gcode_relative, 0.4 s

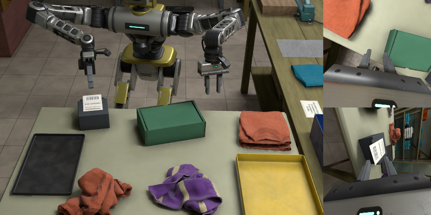R 493 -104 913, 83 32 -46, 43 17 89, 38. L 514 409 959, 15 7 -99, 44 -90 0, 34. Base. Camera 2009 523 1916, -80 -17 -57, -21 98 0

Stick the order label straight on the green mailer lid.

T1 G91 G1 X28.5 Y10.8 Z-24.8
